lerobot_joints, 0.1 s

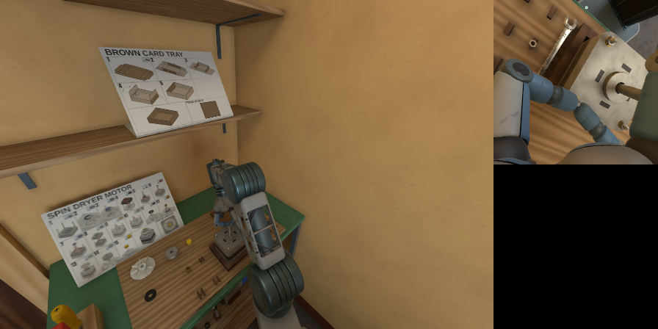R joints 11 -19 30 90 14 83 -106, 544 -15 98, -40 -8 -91, -18 98 -1, 2, tips 0 -10 128, 123 0 139, 0 11 128, -123 0 139. Torso joints 581. Base. Camera 24 128 728, 80 -33 -50, -38 -93 0
{"j1.pos": 10.8, "j2.pos": -18.5, "j3.pos": 30.2, "j4.pos": 90.5, "j5.pos": 14.3, "j6.pos": 83.0, "j7.pos": -106.3, "grip.pos": 1, "thumb_x.pos": 0.0, "thumb_y.pos": -10.1, "thumb_z.pos": 127.9, "index_x.pos": 123.0, "index_y.pos": 0.0, "index_z.pos": 139.1, "middle_x.pos": 0.0, "middle_y.pos": 10.5, "middle_z.pos": 128.0, "ring_x.pos": -123.0, "ring_y.pos": 0.0, "ring_z.pos": 139.1, "t1.pos": 580.5, "forward.pos": 0.0, "left.pos": 0.0, "turn_left.pos": 0.0}

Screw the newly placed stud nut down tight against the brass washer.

{"j1.pos": 3.1, "j2.pos": 3.0, "j3.pos": 29.2, "j4.pos": 92.1, "j5.pos": -16.0, "j6.pos": 82.1, "j7.pos": -68.7, "grip.pos": 0, "thumb_x.pos": 0.0, "thumb_y.pos": 3.9, "thumb_z.pos": 111.5, "index_x.pos": 115.9, "index_y.pos": 0.0, "index_z.pos": 145.2, "middle_x.pos": 0.0, "middle_y.pos": -9.5, "middle_z.pos": 102.2, "ring_x.pos": -115.8, "ring_y.pos": 0.0, "ring_z.pos": 145.2, "t1.pos": 580.2, "forward.pos": 0.0, "left.pos": 0.0, "turn_left.pos": 0.0}
